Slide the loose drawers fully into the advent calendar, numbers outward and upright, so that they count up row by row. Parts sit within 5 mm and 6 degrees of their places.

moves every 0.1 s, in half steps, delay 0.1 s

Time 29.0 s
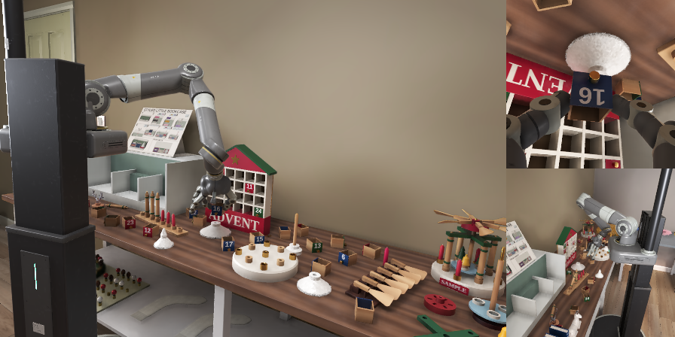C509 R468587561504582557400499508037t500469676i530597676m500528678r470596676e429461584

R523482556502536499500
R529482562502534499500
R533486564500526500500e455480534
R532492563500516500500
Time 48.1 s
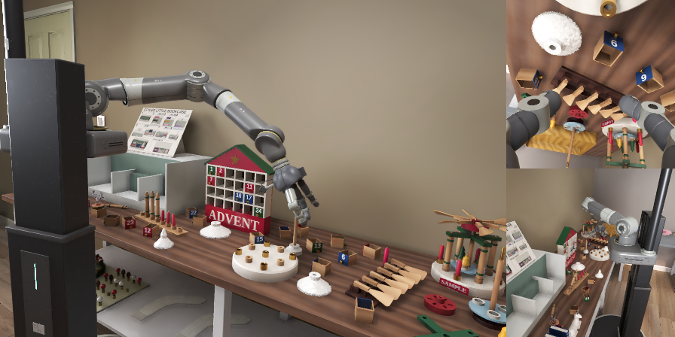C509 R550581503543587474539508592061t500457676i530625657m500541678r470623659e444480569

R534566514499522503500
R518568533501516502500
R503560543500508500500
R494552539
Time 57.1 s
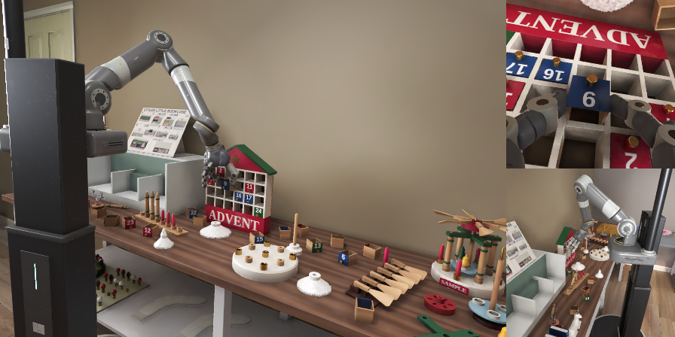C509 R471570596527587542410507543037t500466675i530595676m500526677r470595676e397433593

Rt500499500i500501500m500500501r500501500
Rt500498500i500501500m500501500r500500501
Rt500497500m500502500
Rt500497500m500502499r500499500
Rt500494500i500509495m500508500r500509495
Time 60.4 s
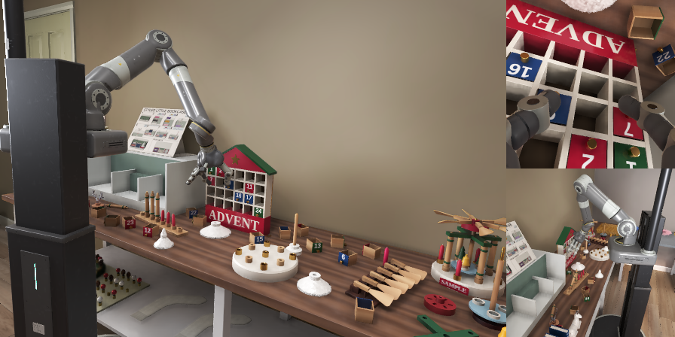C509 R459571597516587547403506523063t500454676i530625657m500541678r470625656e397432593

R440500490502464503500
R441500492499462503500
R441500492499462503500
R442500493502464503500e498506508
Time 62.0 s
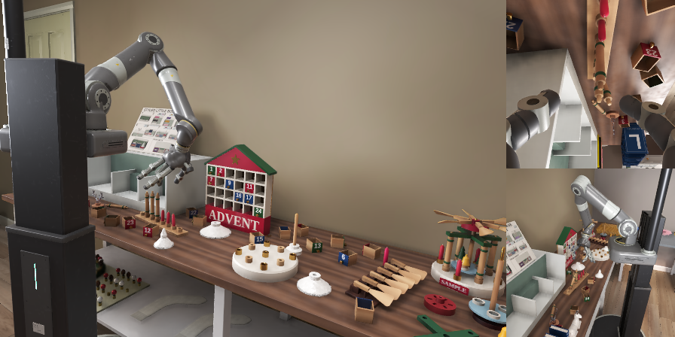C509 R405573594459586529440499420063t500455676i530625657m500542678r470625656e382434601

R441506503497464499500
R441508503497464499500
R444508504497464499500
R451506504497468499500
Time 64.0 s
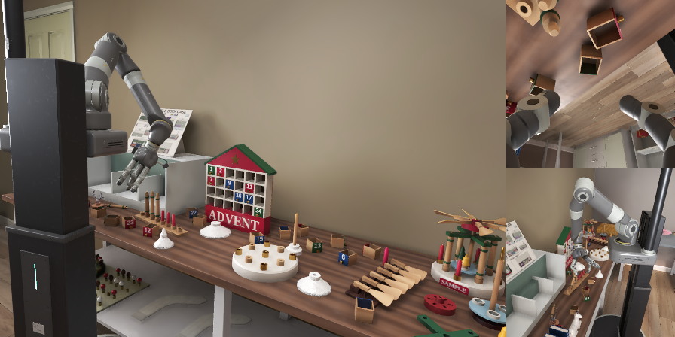C509 R363579596459590485524495403063t500455676i530625657m500542678r470625656e338435604

R439512507500464496500
R440512509500464496500
R438514510500462496500e429510476
R440514509500462496500e429512473
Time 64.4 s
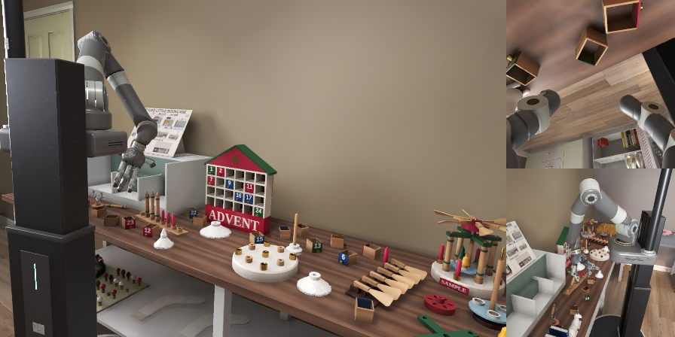C509 R350582597468591474551493414063t500455676i530625657m500542678r470625656e322436599

R441514511500464496500e436510472
R441514515501464497500e441512473
R442516517501462497500
R443518521502462496500
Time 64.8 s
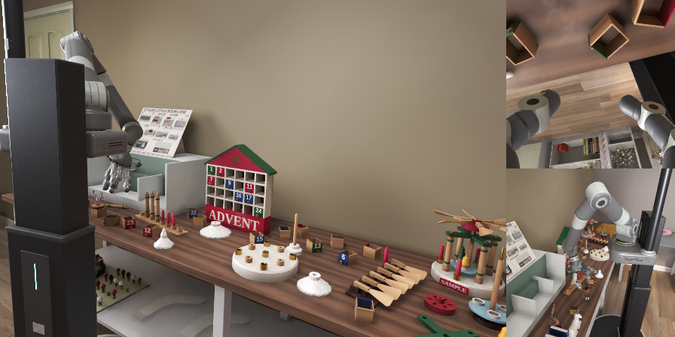C509 R337586600479592466573491432063t500455676i530625657m500542678r470625656e308439593

R445518525501462494500
R447520528500462496500
R451522535500464496500
R460526550498466497500
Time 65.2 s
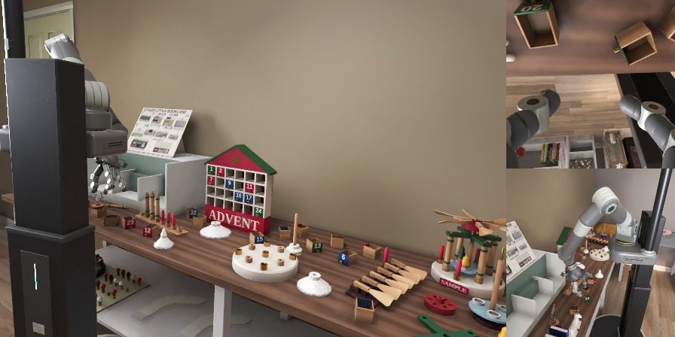C509 R326590606493592462589488456063t500455676i530625657m500542678r470625656e297444588

R470530566498468497500
R478532575498472497500
R484534578497476495500
R490534560497482495500
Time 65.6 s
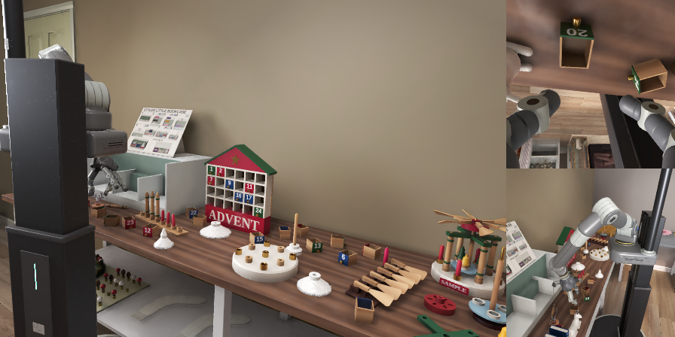C509 R321597622506591459596484477063t500455676i530625657m500542678r470625656e293457592

R496534535499488498500
R499524514500494500500
R502510503
hold
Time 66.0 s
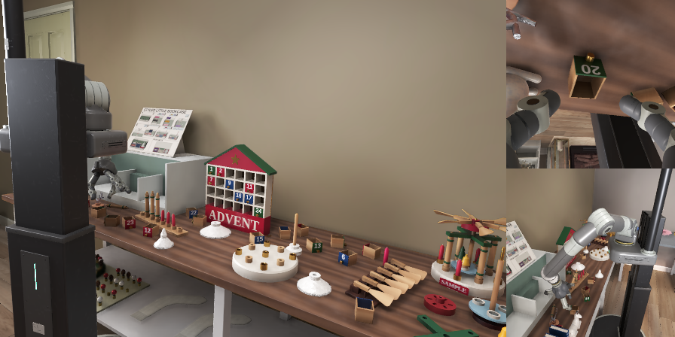C509 R320602627509590458597482483063t500455676i530625657m500542678r470625656e293464595

hold
R499502498e492504495
R502520492
R505540485
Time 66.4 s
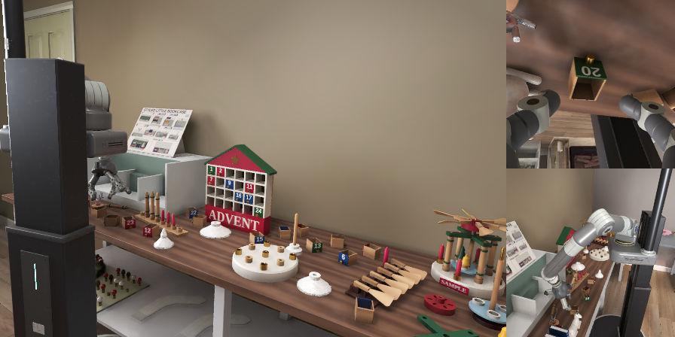C509 R320604626509591459597483483063t500455676i530625657m500542678r470625656e292466595

R504552483t500505499i500499501m500494499r500498502
R504550483501500502500t500504499i500500499m500497500r500499500
R503542486t500508499i500499501m500490499r500497502
R503530489t500501500i500501499m500500501r500501499
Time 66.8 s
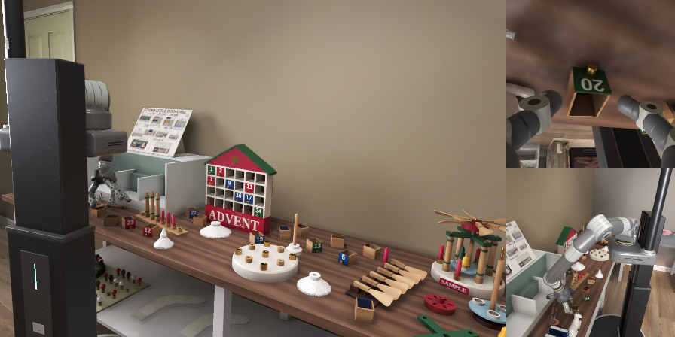C509 R321615623508591459597483483054t500459676i530622659m500537677r470623658e292473597

R501516494i500504497
R501506497i500503498
Rm500502500
Rt500504500m500495500
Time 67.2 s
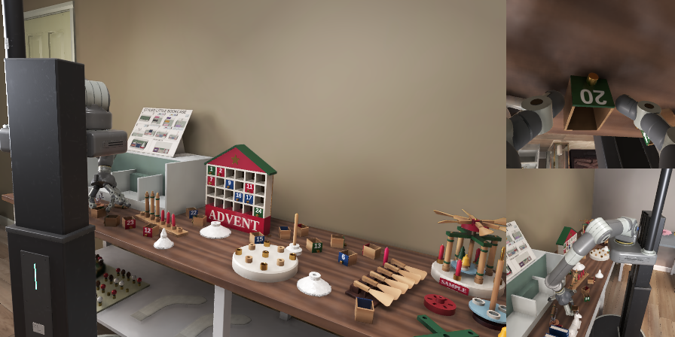C509 R321617622508591459597483483055t500460676i530625657m500538678r470625657e292474597

Rt500512500m500488500
Rm500488500
Rt500512500m500489500
Rt500504499i500500499m500490497r500499501
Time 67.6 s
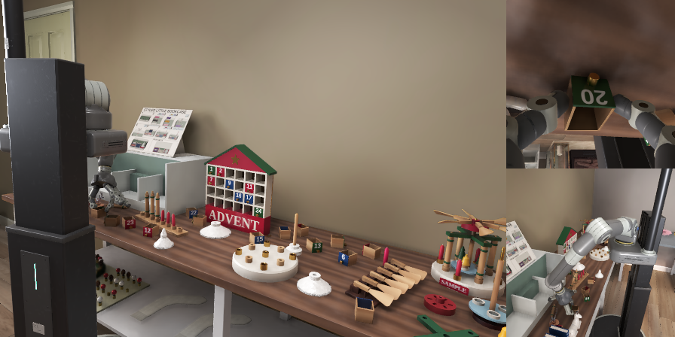C509 R321617622508591459597483483041t500467676i530624658m500532679r470625657e292474597

Rt500515494i500497502m500472489r500493506
Rt500526489i500494505m500457479
Rt500530488i500493505m500456478r500492506
Rt500531488i500494504m500456479r500492506
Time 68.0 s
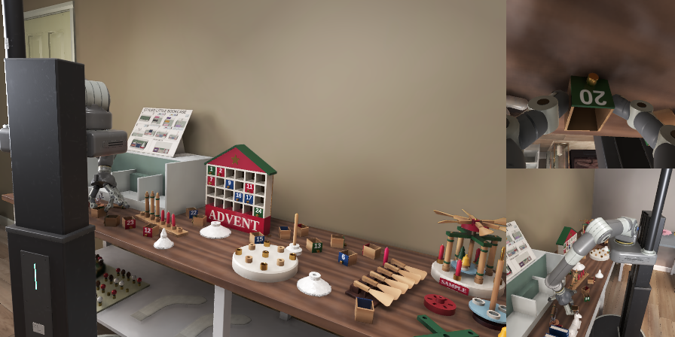C509 R321617622508591459597483483038t500467676i530614666m500528677r470618662e292474597

Rt500531488i500496503r500492506
Rr500492505
Ri500501499r500492505
Rr500492505
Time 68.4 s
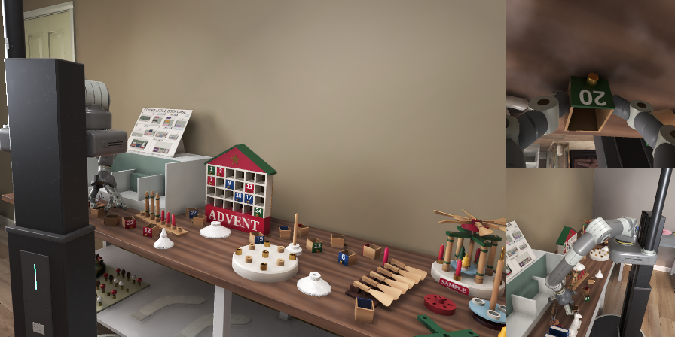C509 R321617622508591459597483483038t500467676i530608670m500528677r470608669e292474597

R500494500r500492505
R502470499500502500500r500492505
R505440497500504500500
R514416489500512500500
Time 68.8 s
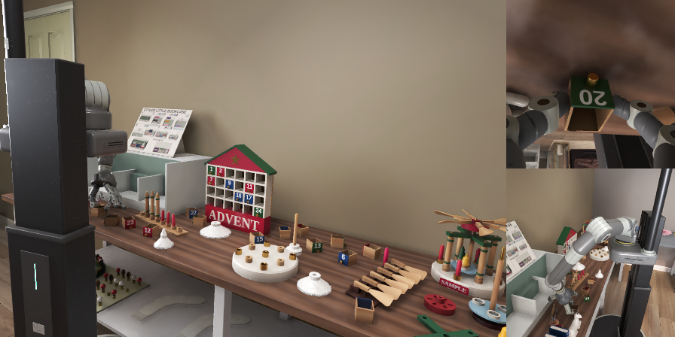C509 R322610622508591459597483482038t500467676i530603673m500528677r470599675e292468596

R522406479500520500500
R532414471500530500500
R540428466499536498500e526434489
R544446464499538498500e529448494
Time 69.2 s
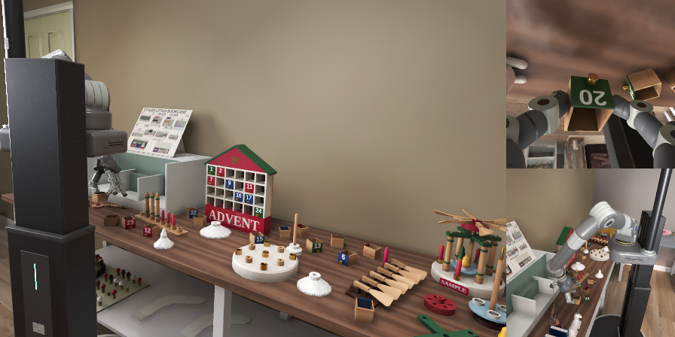C509 R327593617501591459592484464038t500467676i530603673m500528677r470598675e297451592

R542458465498538501500e533456501
R542468465498538501500
R543472467499538498500
R544474468499538498500
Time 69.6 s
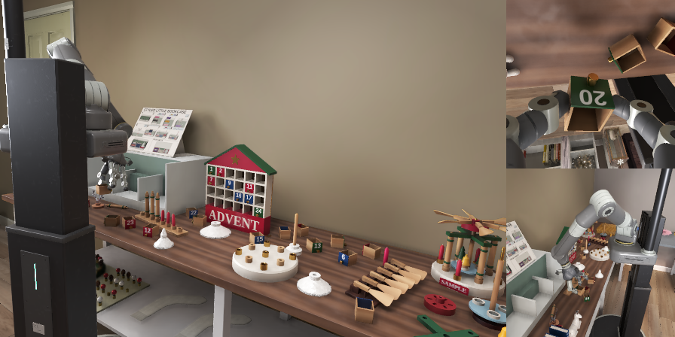C509 R337584608487591461575483436038t500467676i530603673m500528677r470598675e304442592

R544476473498538501500
R546478476498538501500
R547480478498538501500
R548480480498538501500
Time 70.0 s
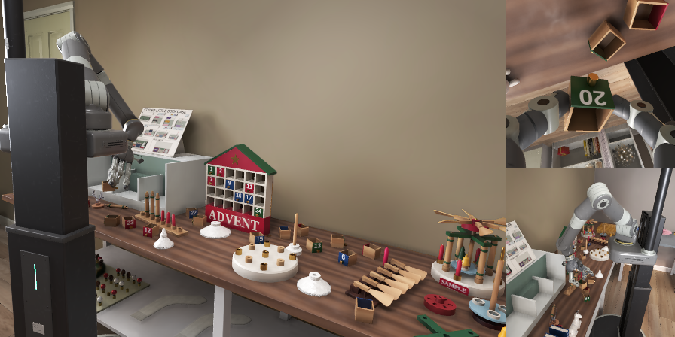C509 R347579603476591466553483417038t500467676i530603673m500528677r470598675e314436595

R550480481498536501500
R549482484498536501500
R550484486498538501500e547492516
R551484487498538501500i500505497m500457480e547494516
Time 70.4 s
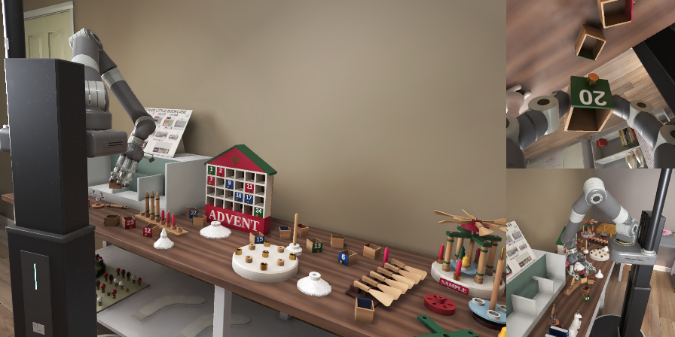C509 R357575599466591474527483405038t500467676i530603673m500528677r470598675e325433598

R550484490499538503500e551492514
R551486492499538503500
R553486491499538503500
R552486494501538502500
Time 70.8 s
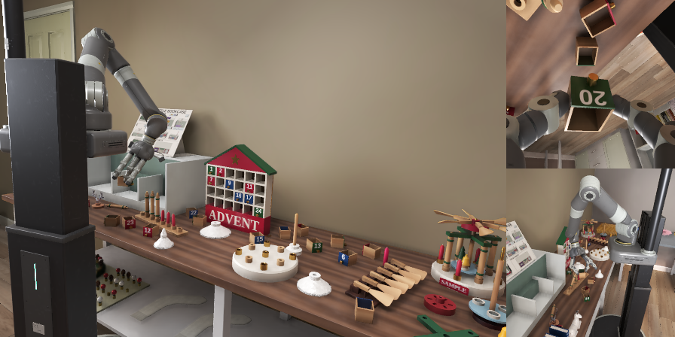C509 R369572598459590485499483401038t500467676i530608671m500528677r470598675e338431601

R550488493501536502500
R542492493498530501500
R535496495498524501500
R518498498500514500500
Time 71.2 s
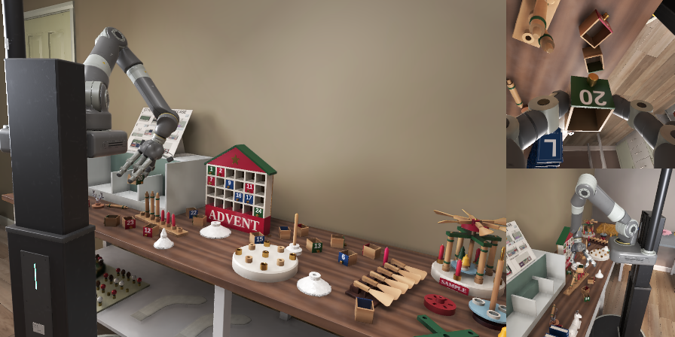C509 R378570597455589495476483405038t500467676i530608670m500528677r470598675e348430602

hold
R500500500
hold
R503500501500500500500
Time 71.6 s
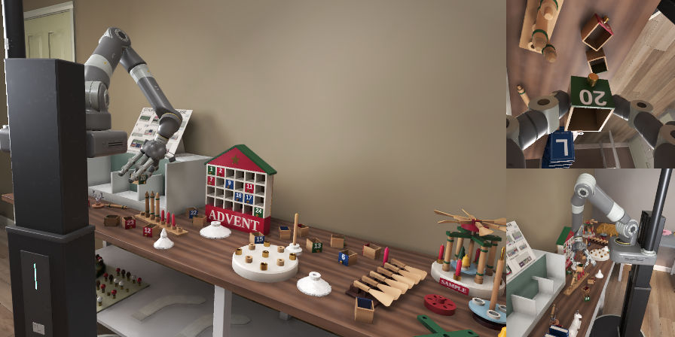C509 R379570597455589496474483405038t500467676i530608670m500528677r470598675e349430602

R513498499501508502500
R526498496503518501500
R541500494503528501500
R547500492501534502500e549506507
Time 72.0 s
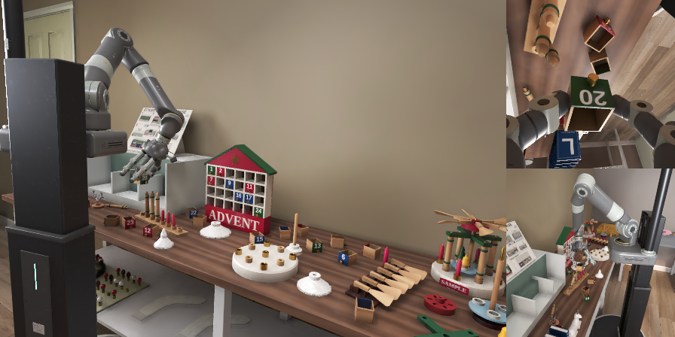C509 R384570596455589503462484409038t500467676i530608670m500528677r470598676e355430603

R549500491501536502500
R550504493500536500500
R551506492500536500500
R552508489500536500500
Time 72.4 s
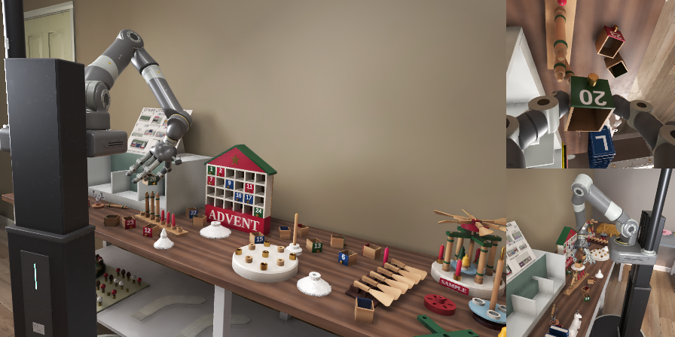C509 R395570595456589516439484423038t500467676i530608670m500528677r470598675e367432603

R552510489500536500500
R550512490500536500500
R550516490500536500500e547516499
R552518489499538498500e546516498
